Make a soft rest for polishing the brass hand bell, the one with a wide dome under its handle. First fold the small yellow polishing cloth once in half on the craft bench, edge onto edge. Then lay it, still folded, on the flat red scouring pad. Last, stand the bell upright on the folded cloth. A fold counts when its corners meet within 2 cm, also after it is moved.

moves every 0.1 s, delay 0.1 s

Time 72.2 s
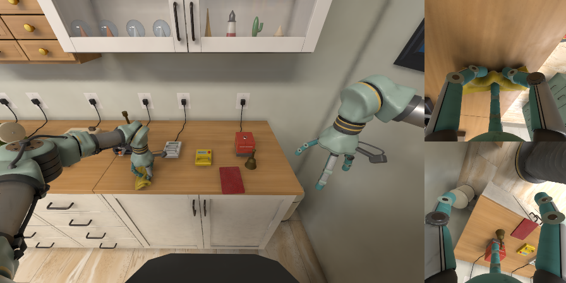C539 R588596332500600500400500500142t500418647i571541647m429541647e632543278 L422646365489599497570506429030t500522646i521488646m482489647e397565307

L499502498t500495500i496502500m500501500
L500494498t500495500i496502500m499500500
L503482498t500495500i496502500
L514467498500501499500t500495500i496502500
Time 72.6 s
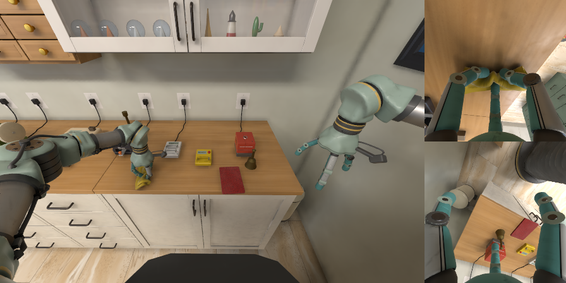C539 R588596332500600500400500500142t500418647i571541647m429541647e632543278 L422645365488599497570506429022t500517647i518490647m483490647e397565307

L527454497501502499500t500495500i496503500
L544453495501503499500t500494500i495503500
L556458494500504499500t500494500i495503500
L566471494500504499500t500493499i494504499
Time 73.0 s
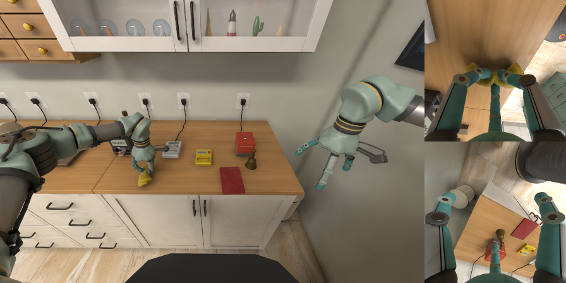C540 R588596332500600500400500500142t500418647i571541647m429541647e632543277 L428635364489599498569506427018t500513648i515491647m482489647e398558307

R500499499 L572483495500504499500t500492499i494504499
L575493495500504499500i493505499
L576497495500504499500t500494497i495505497m504503498
L576498494500504499500t500489494i489509493m511506495
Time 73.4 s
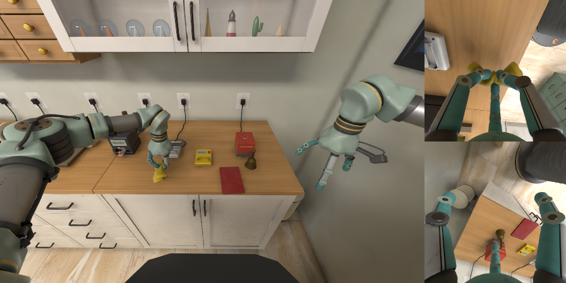C539 R588596332500600500400500500142t500418647i571541647m429541647e632543277 L449628363490599498566505425015t500509649i512491649m481489647e408555313

L576498493500504498500t500485492i484512490m516510493
L576499493500504498500t500484492i483512489m516510492e558508516
L576499493500504498500e560509513
L576499494500504499500e564508510
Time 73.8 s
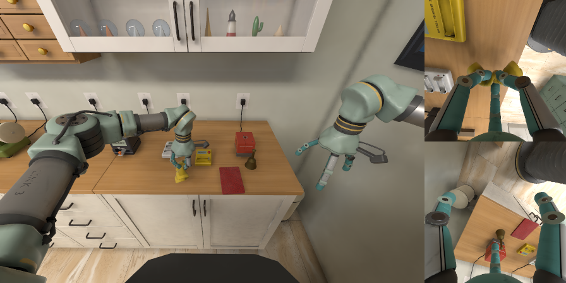C540 R588596332500600500400500500142t500418647i571541647m429541647e632543277 L472628362491600498562504422011t500508648i510491648m485491646e424555318

L575499494501504499500e568508507
L576499494501504498500
L575500494501504498500
L572501494501504498500
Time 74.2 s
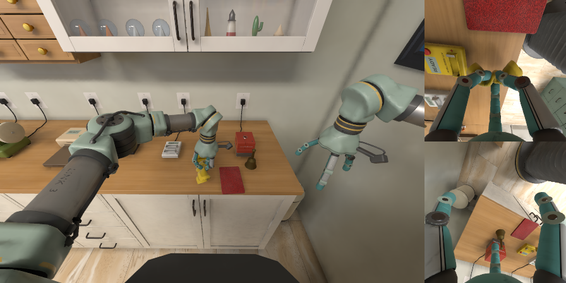C540 R588595332500600500400500500142t500418647i571541647m429541647e632543277 L495628361492600499559504419010t500508648i510491648m485491646e443557321

L567501494501504499500
L554501495500503499500
L540501495
L523500497500501499500
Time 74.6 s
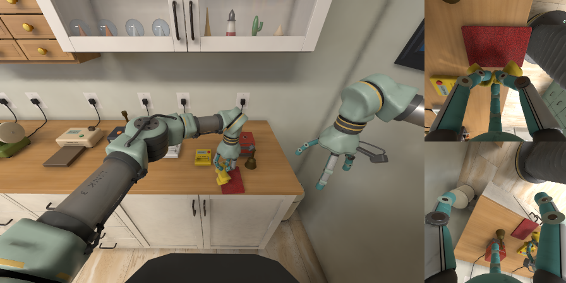C540 R588595332500600500400500500142t500418647i571541647m429541647e632542277 L517628360493600499556503417010t500508648i510490648m484491646e463558320

hold
hold
hold
hold
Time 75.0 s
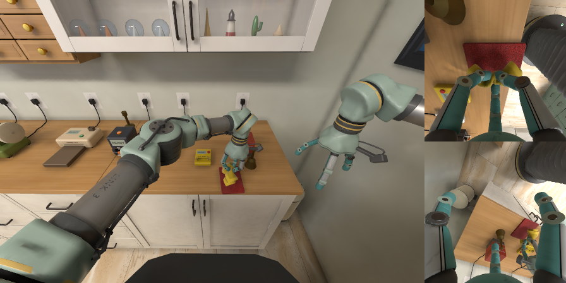C539 R588595332500600500400500500142t500418647i571541647m429541647e631542277 L523629359494600499555503417010t500508648i510490648m484491646e469559318

hold
L501506498
L503514498
L505523499
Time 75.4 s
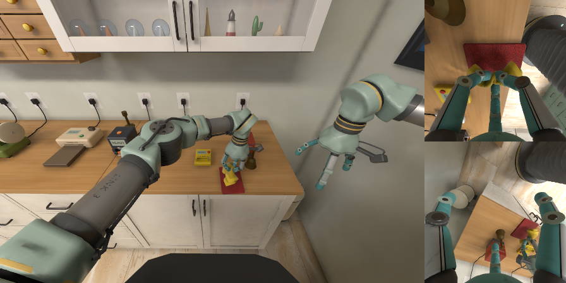C539 R588595332500600500400500500142t500418647i571541647m429541647e631543277 L523629359494600499555503417010t500508648i510490648m484491646e470559318

L506527499501501500500
L506526499
L505522499
L503515499
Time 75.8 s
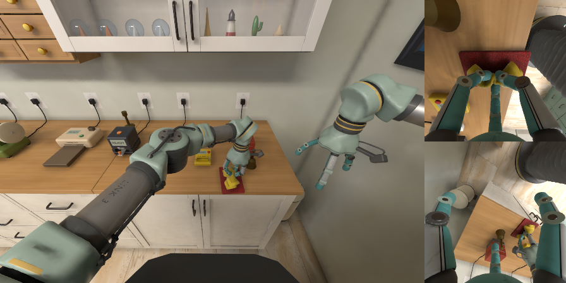C540 R588595332500600500400500500142t500418647i571541647m429541647e631542277 L525638360494600500554503416010t500508648i510490648m484491646e473565317

L500507499500500500500
hold
L498499498
hold
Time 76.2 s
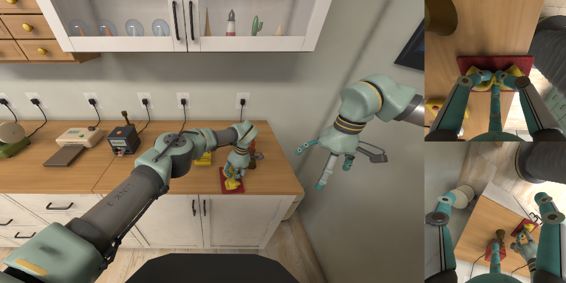C539 R588595332500600500400500500142t500418647i571541647m429541647e631542277 L526641360494600500554503416010t500508648i510490648m484491646e476567316

hold
hold
hold
L498498497
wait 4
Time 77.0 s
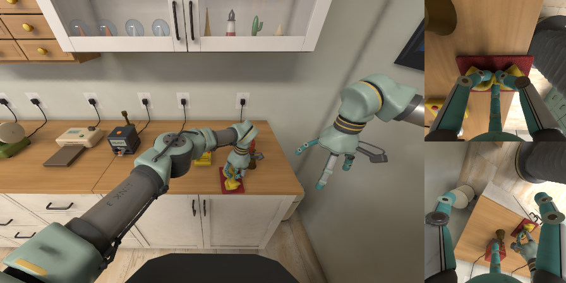C539 R588595332500600500400500500142t500418647i571541647m429541647e631542277 L526641360494600500554503416010t500508648i510490648m484491646e475567316

Rt500508500i493496500m507496500 Lt500489494i487511492m512507494
Rt500512500i490494500m510494500 L498497498t500504497i500504496m502501497
Rt500511500i490494500m510494500 Lt500520499i514496499m490494500
Rt500509499i491495499m509495499 L498496498t500525499i519492499m487491500
Rt500506500i491495500m509495500 L499496498t500524499i520490500m486490501
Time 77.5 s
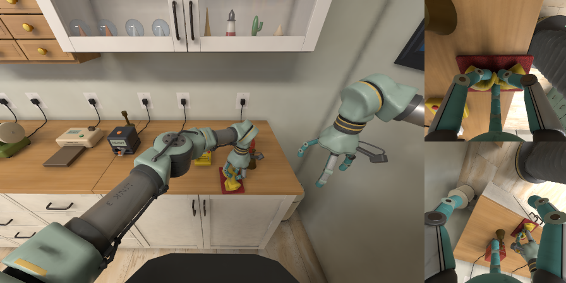C539 R588595332500600500400500500124t500430647i560535647m440535647e631543277 L526640360494600500554503416024t500519647i516490646m481490646e475567316

Rt500505500i491495500m509495500 L499495498t500511499i511494500m492495500
Rt500505500i490494500m510494500 L499493498t500503500i504498500m497498500
Rt500507500i490494500m510494500 L498489498
Rt500508500i490494500m510494500 L498481498
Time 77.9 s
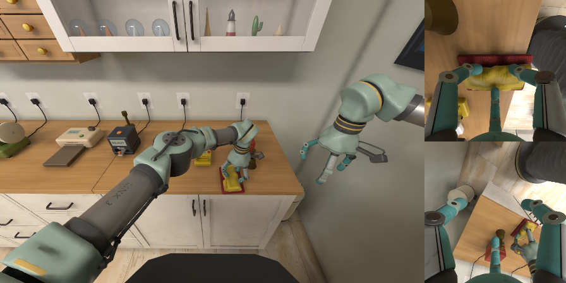C540 R588595332500600500400500500102t500437647i549528647m451528647e631543277 L526639360494600500554503416053t500535646i530483646m470483646e475566316

Rt500508500i490494500m510494500 L497473498t500499500
Rt500508500i491495500m509495500 L490462496
R498499500t500508500i496498500m504498500 L480454494
R493501506t500509500i496498500m504498500 L462457491e452474513
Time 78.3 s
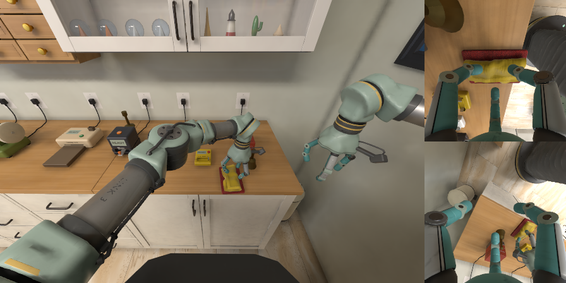C540 R588595332500600500400500500078t500447647i538522647m462522647e631542277 L525631360494600500554503416053t500534647i530483646m470483646e473562317

R485504516t500511500 L446465487
R475508529t500502500i494497499m506497499 L433474485
R466512542t500502500i499499500m501499500 L427479484
R459515550t500503499i497498499m503498499 L426482483
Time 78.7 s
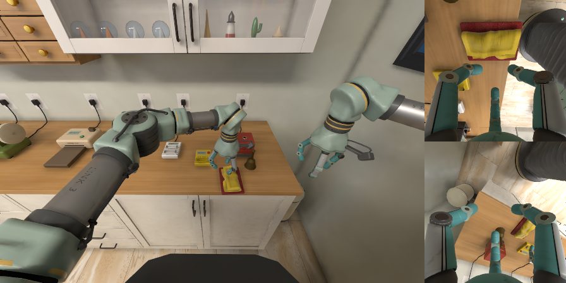C539 R583598337500600500400500500067t500456647i534520646m466520646e629543281 L509622357494600500554504416052t500534646i530483646m470483646e455555321

R456516555t500504500i502501500m498501500 L426482483
R455517556 L427482483
R454517557 L426482482
R454517557 L426482482
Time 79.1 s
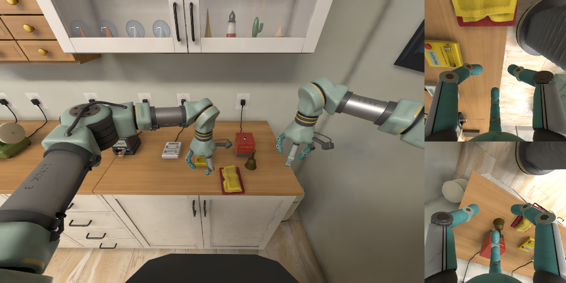C540 R571603354500600499400500500065t500459647i535520646m465520646e616545296 L488617351494600500554504416052t500534646i530483646m470483646e432550319

R454517557 L426483482e434490477
R455517555 L429483484e440491475
R459516551 L435485485e446493474
R467512541 L448487488e459493478
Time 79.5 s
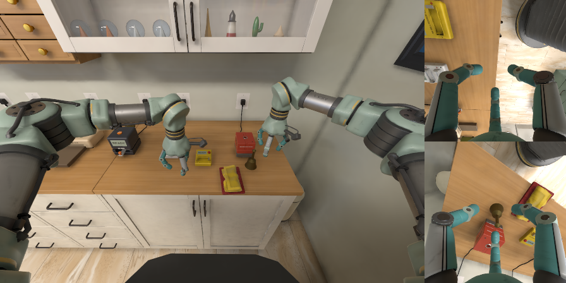C540 R558609372500600499400500500066t500459647i536521646m464521646e598547310 L466611347494600500554503416052t500534646i530483646m470483646e411545313

R476508529 L462490490e470497483
R486504516 L478493493e485498491
R494502507
hold
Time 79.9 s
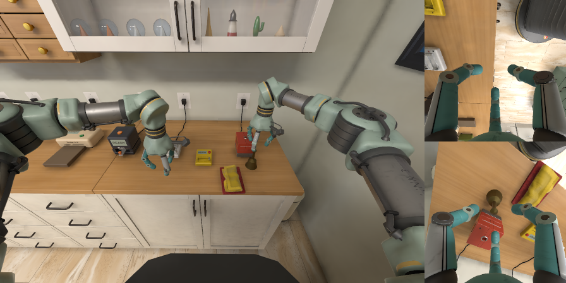C540 R550611381500600499400500500066t500459647i536521646m464521646e582550317 L455608344494600500554503416052t500534646i530483646m470483646e399543306

hold
L500499499
hold
hold
